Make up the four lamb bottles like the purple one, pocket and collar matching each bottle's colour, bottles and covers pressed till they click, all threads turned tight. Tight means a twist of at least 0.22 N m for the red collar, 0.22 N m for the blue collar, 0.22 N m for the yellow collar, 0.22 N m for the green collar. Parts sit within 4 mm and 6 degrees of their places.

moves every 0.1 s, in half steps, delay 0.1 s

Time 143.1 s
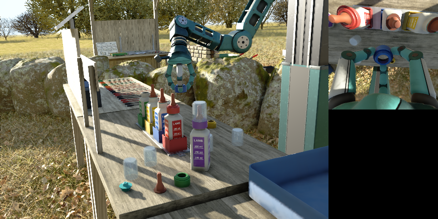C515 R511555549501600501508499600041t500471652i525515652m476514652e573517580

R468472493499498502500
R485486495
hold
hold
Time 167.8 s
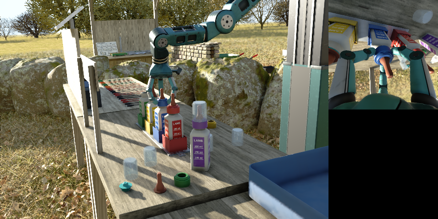C515 R494570548498597475496475403041t500471651i526515651m475514651e555497568

R503498497498616499500
R502498495498616499500
R502498495498616499500
R501498494499614502500
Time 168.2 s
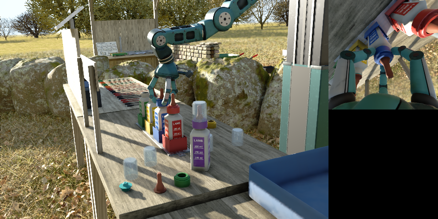C515 R494570548479597485422474443041t500471651i525515651m475514651e553495567

R501498494499614502500
R498498495497616501500
R498498495497616501500
R497498497499614502500
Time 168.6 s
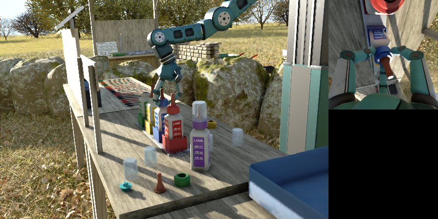C515 R494570548475597507406474523041t500471651i525515651m475514651e553495568

R495498496499614502500
R495498496499616502500
R495498498499616502500
R494498499501616503500
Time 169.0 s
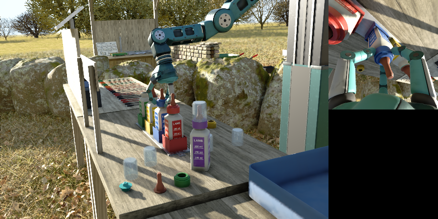C515 R494570548489597524458474587041t500471650i526515651m475514651e554496569

R496498500501616503500
R496498500501614503500
R497498503501614503500
R497498503502616501500
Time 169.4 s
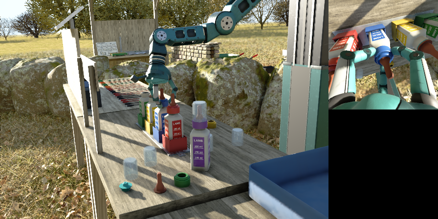C515 R494570548511596524540474588041t500471650i526515651m475514651e556499570

R497498503502608501500
R497498501501566503500
R500498500501522503500
hold
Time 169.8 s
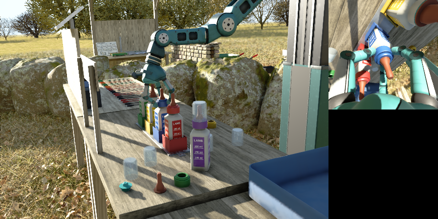C515 R493570548522597513584475548041t500471650i526515651m475514651e557500570

R500498500501500498500
hold
hold
Rt500517494i476486488m523486488
R500498500501504498500t500506498i491495497m508495497
